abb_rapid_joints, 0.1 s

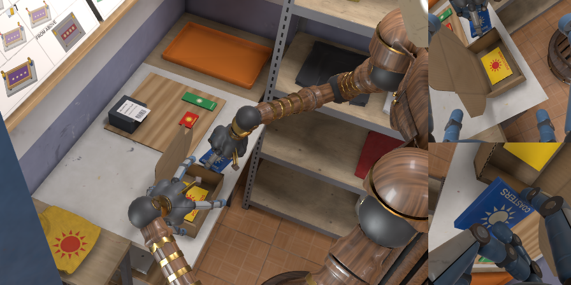R joints 84 42 -117 127 19 -96 70, 526 -265 140, 30 -14 -94, 86 -38 34, 0, tips 0 34 117, 54 1 189, 0 -1 162, -56 0 188. L joints 58 49 -84 109 93 -82 47, 560 54 314, -20 -72 -67, -98 8 20, 195, tips 0 110 179, 110 0 179, 0 -110 179, -110 0 179. Torso joints 574. Base. Camera 367 880 1555, 10 -64 -76, -97 -24 7
T_ROB_R: MoveAbsJ [83.7,41.9,-116.6,126.5,18.5,-95.6,70.4], vmax, fine, tool0;
T_ROB_R: g_MoveTo 0.0;
T_ROB_R: Set_thumb [0.0,34.2,117.4];
T_ROB_R: Set_index [53.9,0.7,189.4];
T_ROB_R: Set_middle [0.1,-1.2,161.5];
T_ROB_R: Set_ring [-56.4,-0.2,188.4];
T_ROB_L: MoveAbsJ [58.0,48.6,-83.9,109.2,92.8,-82.4,46.7], vmax, fine, tool0;
T_ROB_L: g_MoveTo 195.4;
T_ROB_L: Set_thumb [0.0,109.7,178.8];
T_ROB_L: Set_index [109.8,0.0,178.8];
T_ROB_L: Set_middle [0.0,-109.8,178.8];
T_ROB_L: Set_ring [-109.8,0.0,178.8];
Set_torso [574.1];
Set_base [0.0,0.0,0.0];

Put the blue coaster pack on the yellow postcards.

T_ROB_R: MoveAbsJ [76.9,39.2,-114.6,125.3,17.4,-96.8,69.2], vmax, fine, tool0;
T_ROB_R: Set_thumb [0.0,34.0,121.6];
T_ROB_R: Set_index [47.7,1.0,188.7];
T_ROB_R: Set_middle [0.0,-8.7,155.6];
T_ROB_R: Set_ring [-50.7,-0.3,187.1];
T_ROB_L: MoveAbsJ [58.1,48.5,-83.9,109.3,92.8,-82.4,46.7], vmax, fine, tool0;
T_ROB_L: Set_thumb [0.0,109.8,178.8];
T_ROB_L: Set_middle [0.0,-109.9,178.8];
